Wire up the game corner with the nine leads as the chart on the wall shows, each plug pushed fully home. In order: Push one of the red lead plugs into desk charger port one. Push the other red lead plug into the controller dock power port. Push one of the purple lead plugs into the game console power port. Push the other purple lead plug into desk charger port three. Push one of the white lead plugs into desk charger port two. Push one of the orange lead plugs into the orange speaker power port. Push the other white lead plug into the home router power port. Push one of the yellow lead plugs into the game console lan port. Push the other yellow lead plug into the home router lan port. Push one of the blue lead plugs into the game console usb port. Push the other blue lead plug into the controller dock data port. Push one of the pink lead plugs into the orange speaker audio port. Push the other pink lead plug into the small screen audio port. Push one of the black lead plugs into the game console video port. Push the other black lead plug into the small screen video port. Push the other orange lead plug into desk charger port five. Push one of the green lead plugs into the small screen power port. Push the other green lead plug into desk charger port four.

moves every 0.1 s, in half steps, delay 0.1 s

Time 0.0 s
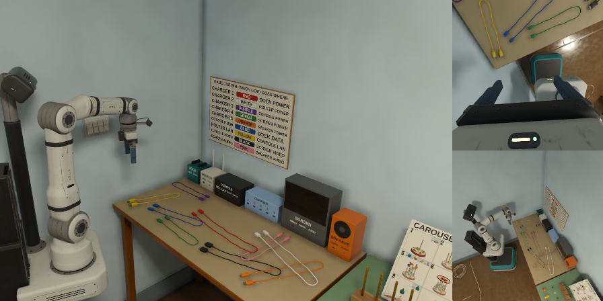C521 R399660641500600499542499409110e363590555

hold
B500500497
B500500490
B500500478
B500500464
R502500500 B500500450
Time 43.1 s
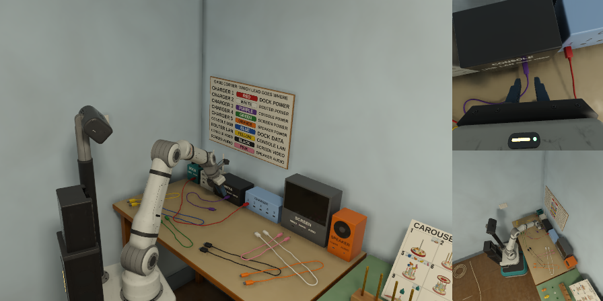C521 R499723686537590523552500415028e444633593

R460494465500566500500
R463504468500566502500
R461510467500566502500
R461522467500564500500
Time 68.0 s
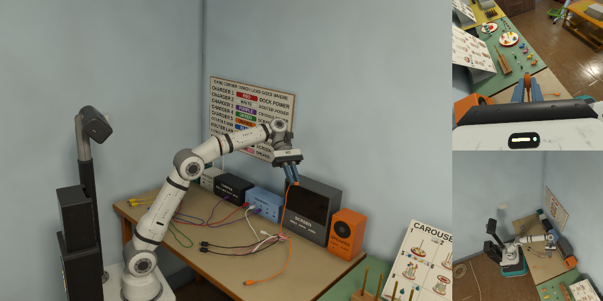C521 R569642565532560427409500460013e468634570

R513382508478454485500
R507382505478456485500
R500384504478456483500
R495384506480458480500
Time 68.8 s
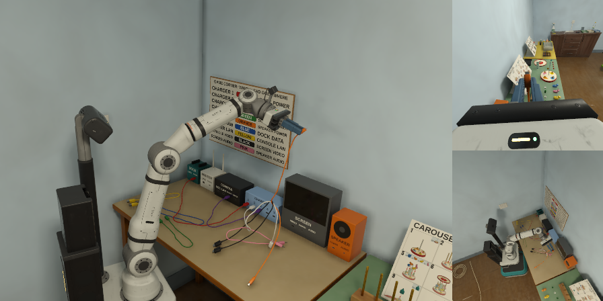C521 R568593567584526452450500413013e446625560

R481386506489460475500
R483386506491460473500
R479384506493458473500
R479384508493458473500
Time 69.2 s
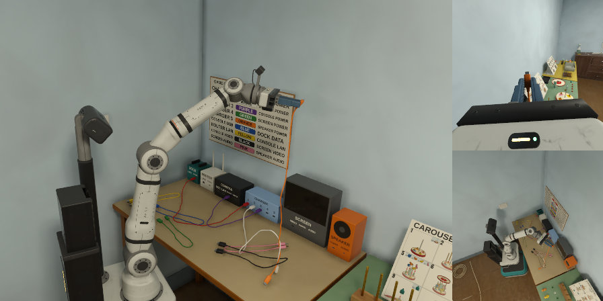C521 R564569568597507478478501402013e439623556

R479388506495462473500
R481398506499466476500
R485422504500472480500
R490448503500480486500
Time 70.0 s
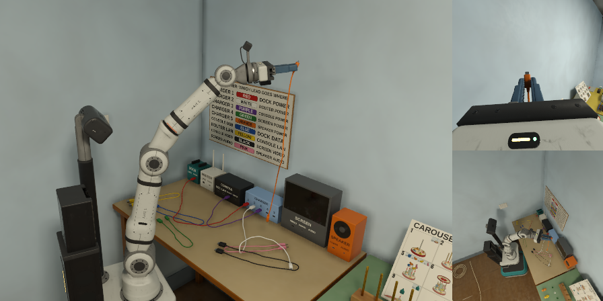C521 R559545570599486507507500400013e442624554

hold
hold
hold
hold
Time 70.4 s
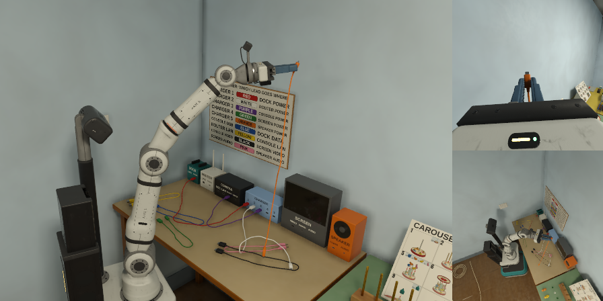C521 R559545570599486507507500400013e442624554

hold
hold
hold
hold
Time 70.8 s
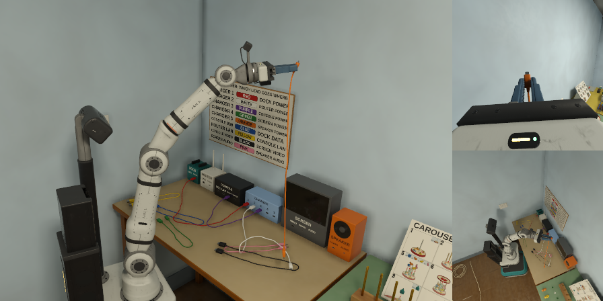C521 R559545570599486507507500400013e442624554

hold
hold
hold
hold
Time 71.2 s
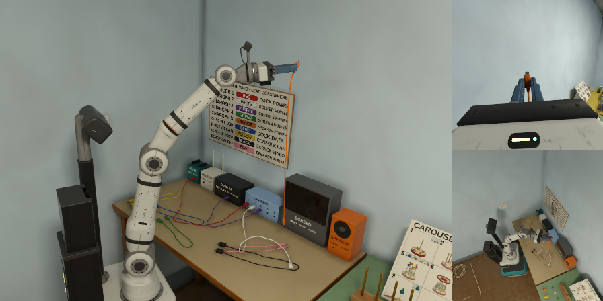C521 R560545570599486507507500400013e442624554

hold
hold
hold
hold
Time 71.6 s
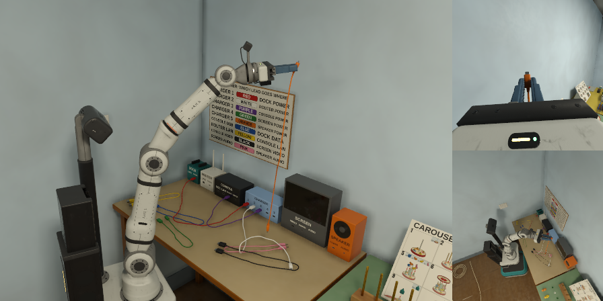C521 R560545570599486507507500400013e442624554

hold
hold
hold
hold
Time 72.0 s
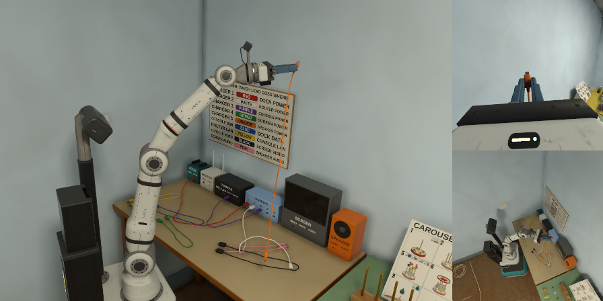C521 R559545570599486507507500400013e442624554

hold
hold
hold
hold
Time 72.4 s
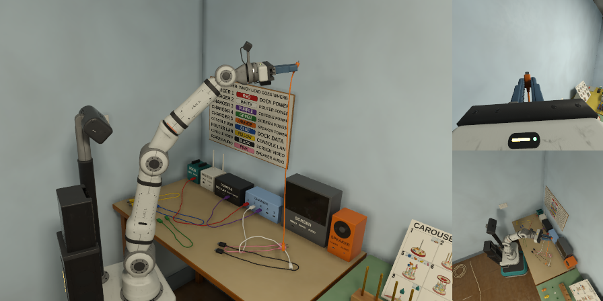C521 R560545570599486507507500400013e442624554

hold
hold
hold
hold
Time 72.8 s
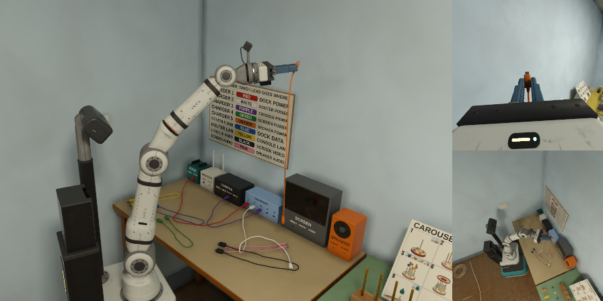C521 R560545570599486507507500400013e442624554

hold
hold
hold
hold
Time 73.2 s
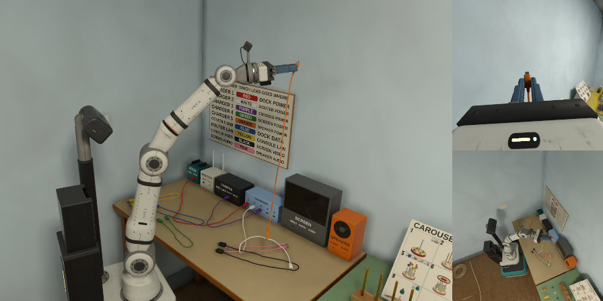C521 R559545570599486507507500400013e442624554

hold
hold
hold
hold
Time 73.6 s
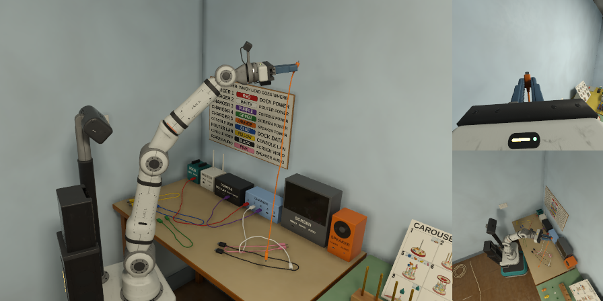C521 R559545570599486507507500400013e442624554

hold
hold
hold
hold
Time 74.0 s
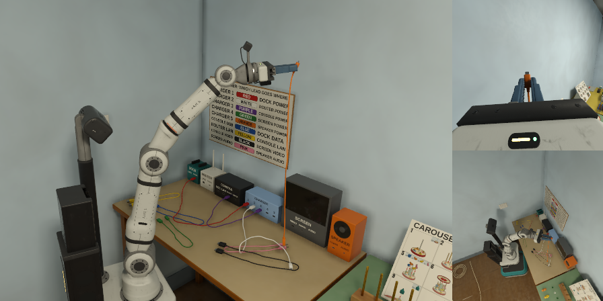C521 R560545570599486507507500400013e442624554

hold
hold
hold
hold
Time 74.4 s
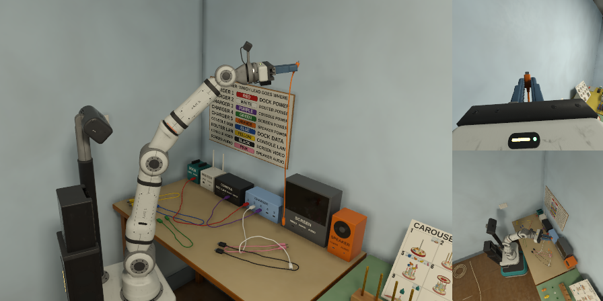C521 R559545570599486507507500400013e442624554

hold
hold
hold
hold
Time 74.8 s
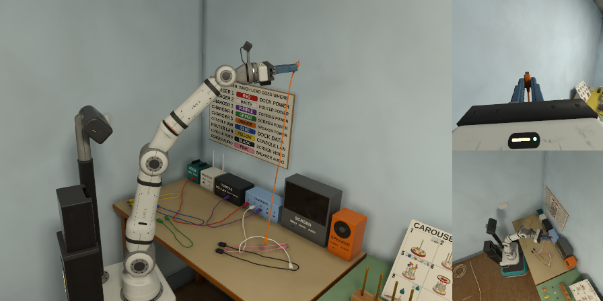C521 R559545570599486507507500400013e442624554

hold
hold
hold
hold
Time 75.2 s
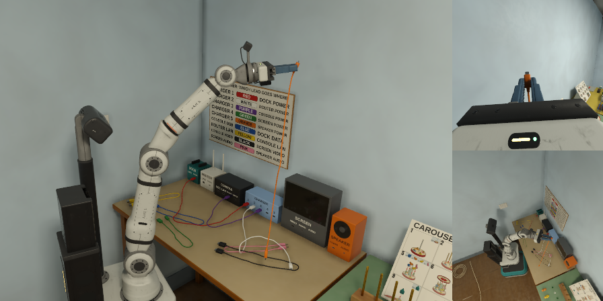C521 R559545570599486507507500400013e442624554

hold
hold
hold
hold
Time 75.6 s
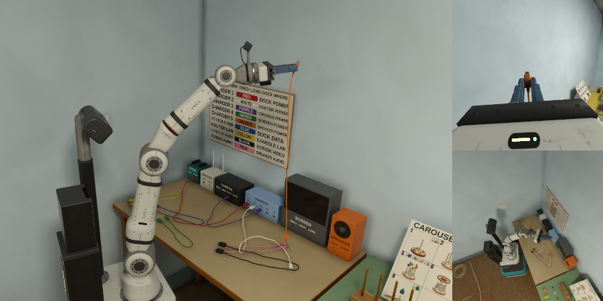C521 R560545570599486507507500400013e442624554

hold
hold
hold
hold
